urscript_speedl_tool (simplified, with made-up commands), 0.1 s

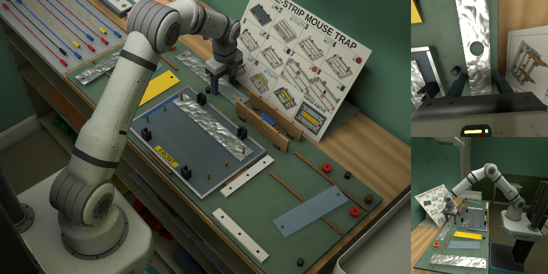R 47 1155 1140, 0 100 0, 75 0 66, 61. Base. Camera 1181, -1 78 63, 100 1 0

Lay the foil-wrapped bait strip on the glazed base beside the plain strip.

speedl(in_tool([0.000, 0.000, 0.000, 0.00, 0.00, 0.00]), a=5)
rq_move(166)
set_base([0.000, 0.000, 0.00])
